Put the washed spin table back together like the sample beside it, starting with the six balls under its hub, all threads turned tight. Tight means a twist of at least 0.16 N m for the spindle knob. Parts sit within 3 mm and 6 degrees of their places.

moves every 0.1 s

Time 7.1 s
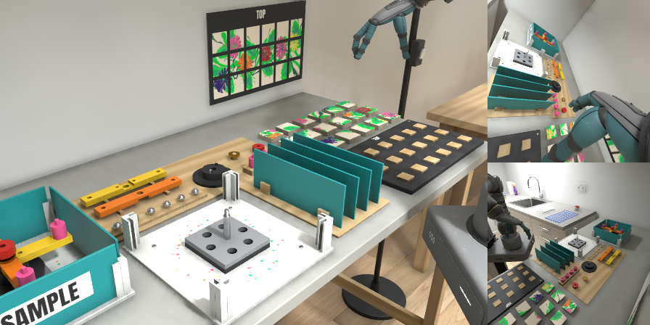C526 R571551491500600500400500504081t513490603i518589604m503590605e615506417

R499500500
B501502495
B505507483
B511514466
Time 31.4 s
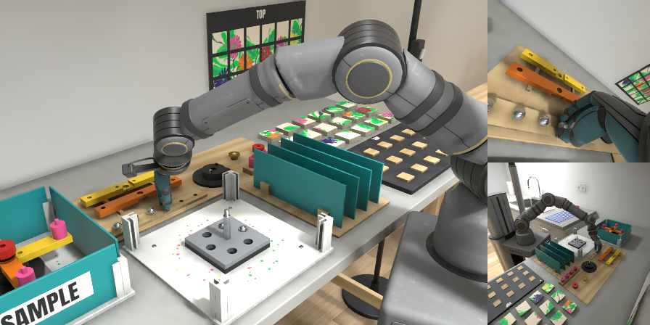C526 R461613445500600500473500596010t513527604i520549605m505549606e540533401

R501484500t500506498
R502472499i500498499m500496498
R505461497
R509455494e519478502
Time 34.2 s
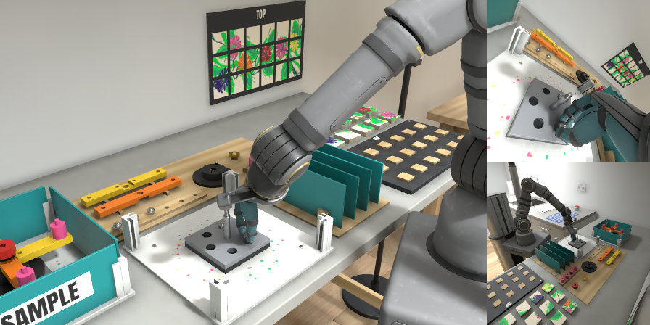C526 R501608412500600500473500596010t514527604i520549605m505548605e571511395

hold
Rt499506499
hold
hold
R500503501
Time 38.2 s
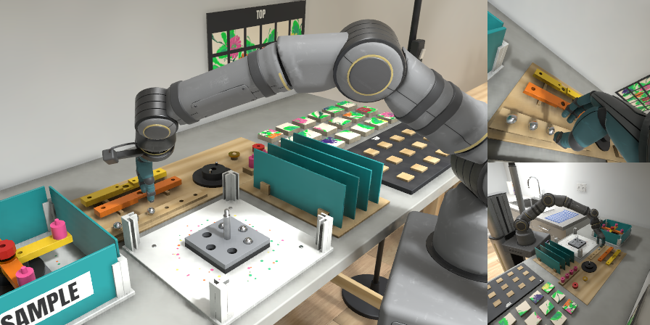C526 R455603439500600500468500595026t513520604i520558605m505559605e540533402

R500519500
R500526500
R500526501t500502500i500498500m500498500
R500519501t500504500i500496500m500496500
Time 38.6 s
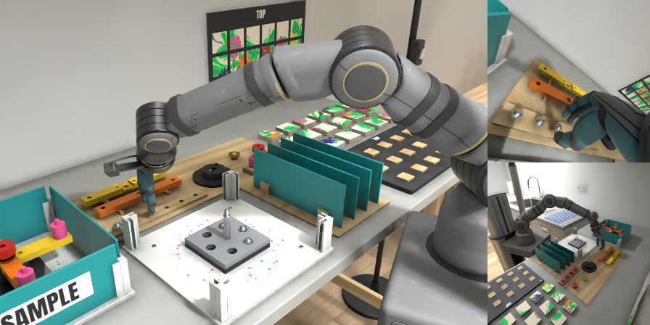C526 R455610439500600500468500595025t513520604i520558605m505558605e538536401

R500511501i500496500
Rt500504500i500496500m500496500
Rt500503500i500496500m500496500
Rt500503500i500496500m500496500
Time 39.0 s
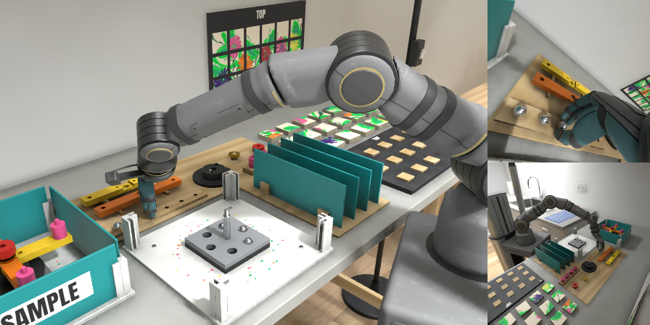C526 R455613439500600500468500595016t513525604i520553605m505554605e537537401

Rt499503500i500495500m500496500
Rt499503500i500495500m500496500
Rt500499500i500495500m500496500
Rt500501500i499499500m501500500
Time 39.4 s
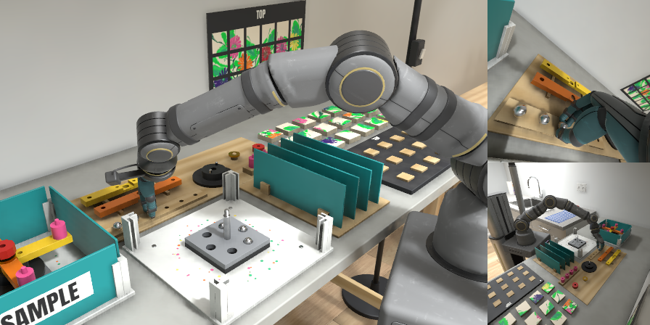C526 R455613439500600500468500595011t513526605i521549606m505550605e537537401

Rt501506498i499498499m500499499
Rt501511497i499497498m500498498
Rt501512497i499495498m499496498
Rm500495498
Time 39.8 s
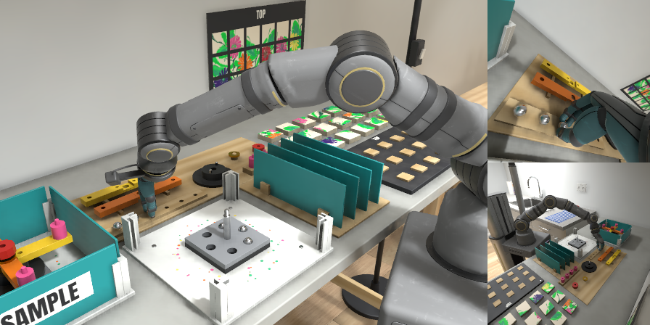C526 R455613439500600500468500595009t513528604i520549605m505550605e537537401

Rt501509497i499494498
R502495499t501508497i499495498
R506486497t500507498m500496499
R514478490i499496499
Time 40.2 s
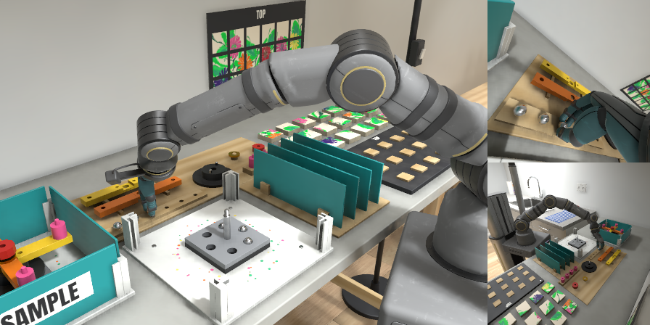C526 R455612439500600500468500595009t513528604i520549605m506550605e538536401

R525476483t500507498m500497499
R533478476
R539483472
R542487469t501506499
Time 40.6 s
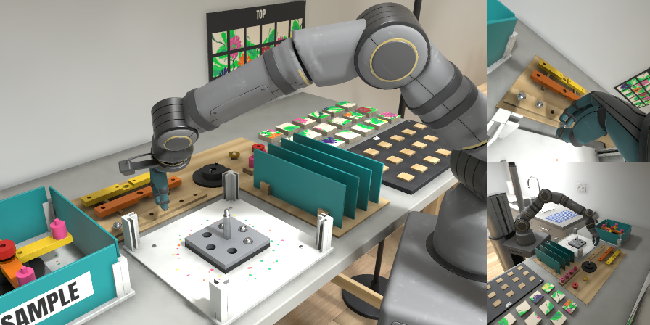C526 R462605433500600500468500595010t513527604i520549605m506550605e546526397

R543490469
R543494469
R542500469t501507498i499497499
R536508474
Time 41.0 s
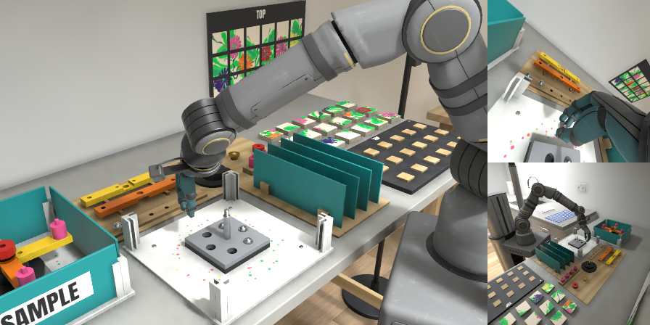C526 R477602422500600500468500595010t513527605i520549605m506550605e557518393

R526517482
R514518490
R506513496
hold
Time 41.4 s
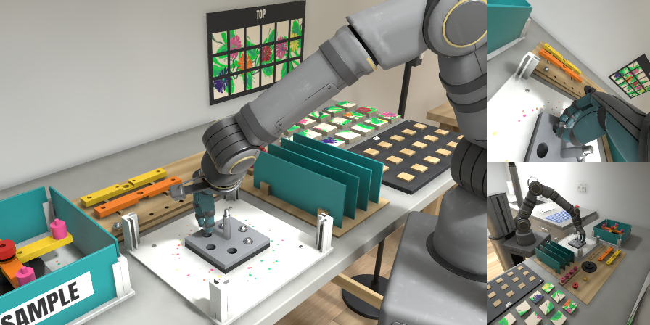C526 R483607417500600500468500595010t513527604i520549605m506550605e560516391

hold
hold
R500500501
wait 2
R500503501
R500506501t500505499i500498499m499498499
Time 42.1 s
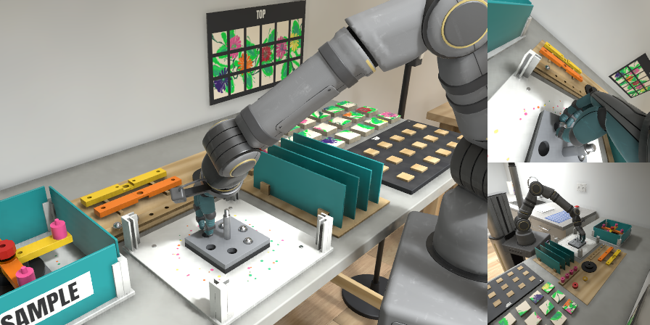C526 R483608417500600500468500595010t513527604i520549605m506550605e559517391

Rt500502500i500499500m500499500
Rt500499500i500501500m500501500
R500500501t500499500i500501500
Rt500498500i500502500m500502500
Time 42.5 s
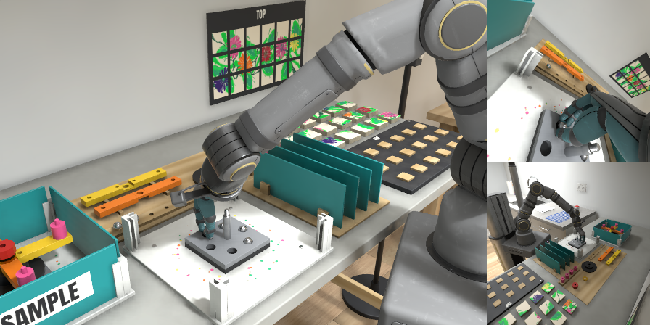C526 R483609417500600500468500595012t513526605i520550606m506551605e559517391

Rt500497500i500503500m500503500
Rt500495500i500507500m500506500
Rt500497500i500506500
hold
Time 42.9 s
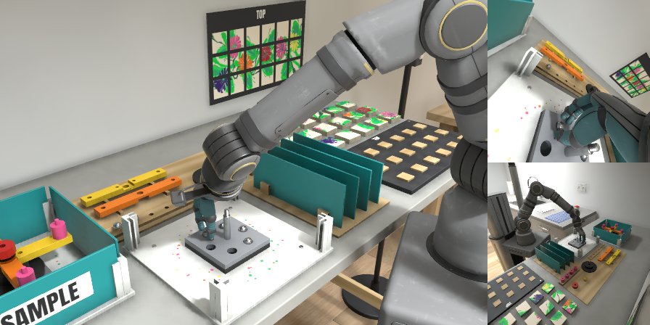C526 R483609417500600500468500595020t513523605i520555606m506555605e559517391

Ri500501500
hold
R499494501t500498500i500501500m500502500
R497485502500499500500
R485478507500494500500
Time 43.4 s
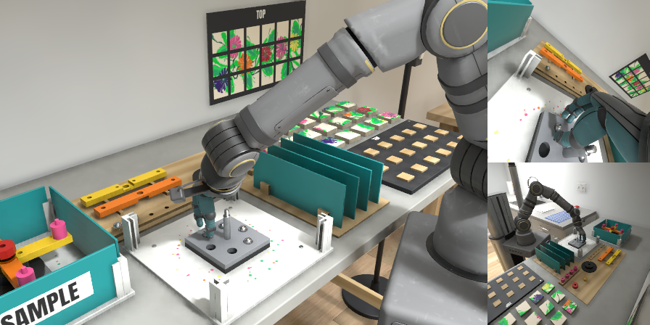C526 R483607417500600500467500594025t513521605i520558606m506559605e559517391

R468477515500486500500
R451483523500479500500
R439492528500474500500
R434499530500472501500
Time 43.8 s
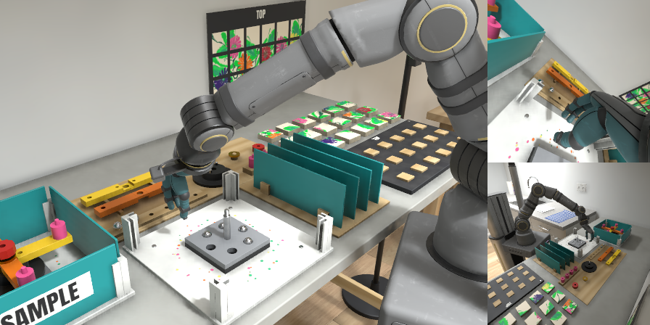C526 R468602423501600500448500585026t513520605i520558606m506559605e555519395

R434503530500472501500
R442504527500475501500
R455504522500480501500
R470502515500487501500
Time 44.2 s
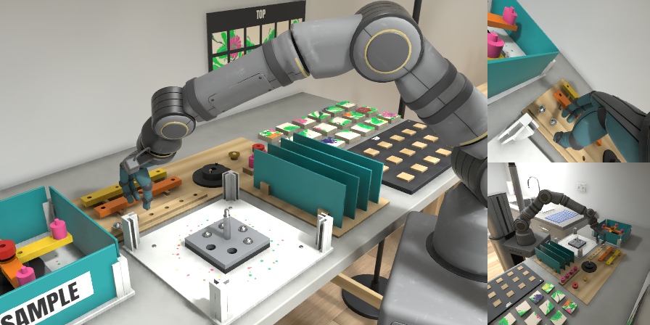C526 R452603431501600500429500570026t513520605i520558606m506559605e545527403

hold
R493500504500497501500
hold
hold
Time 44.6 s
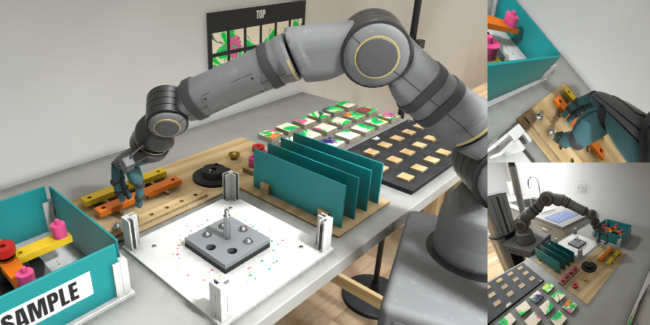C526 R448603433500600500425500566026t513520605i520558606m506559605e542530406

hold
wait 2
R501510500
R501519500
R502527499
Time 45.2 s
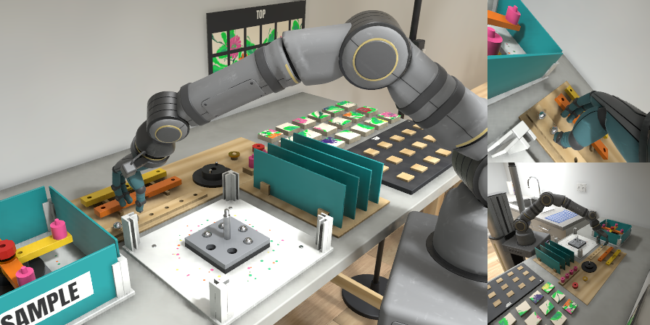C526 R448607433500600500425500566026t513520605i520558606m506559605e542530406

R501526500t500504500i500496500m500497500
R501519500t500506500i500494500m500495500
R501511500t500506500i500494500m500495500
Rt500506500i500494500m500495500
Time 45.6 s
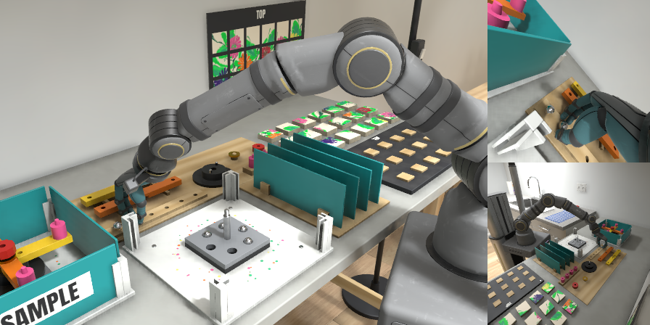C526 R448612433500600500425500566017t513525605i520553606m506555605e540533405

Rt500505500i500494500m500495500
Rt500505500i500494500m500495500
Rt500501500i499493500m500499500
Rt500504499i499497499m500498499
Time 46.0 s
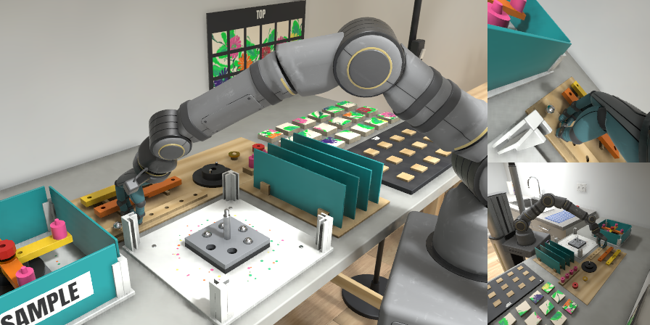C526 R448613433500600500425499566010t513527605i521549607m506552606e540533405

Rt501509497i499496498m499496498
Rt501513495i498495497m499494497
Rt501510497i499495498m499495498
Rt501507497i499496498m500496498
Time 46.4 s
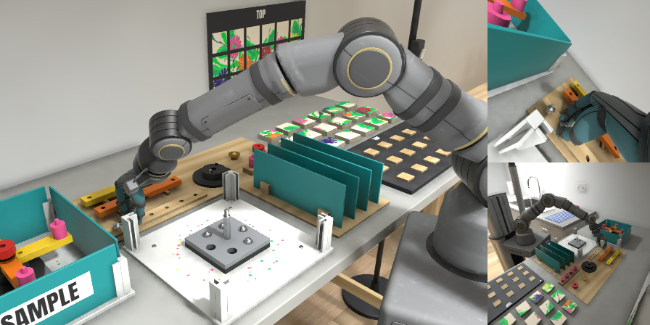C526 R448613432500600500425500566008t513529604i520549606m505551605e540533405

hold
R500500501
Rt500508498
R502495500t500507498i499497499m500497499
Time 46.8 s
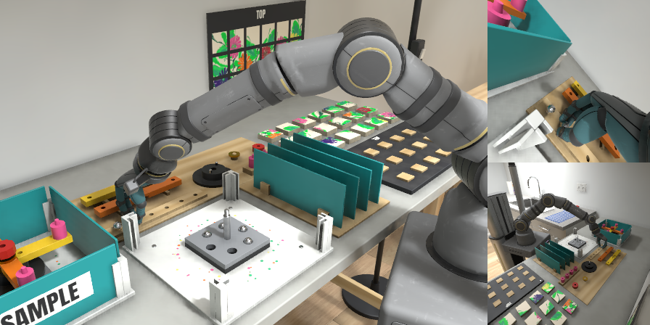C526 R448613432500600500425500566009t513528604i520548605m505551605e540533405

R506486497t500506499
R515479491
R525476484
R535479478i499498499
